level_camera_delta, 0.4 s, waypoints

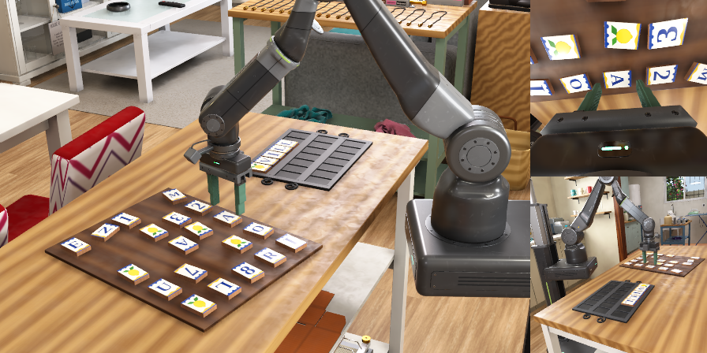R -101 785 1506, 0 100 1, -76 0 65, 64. Camera 834, -1 43 90, 100 2 0

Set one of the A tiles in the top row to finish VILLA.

R499506495500500500500
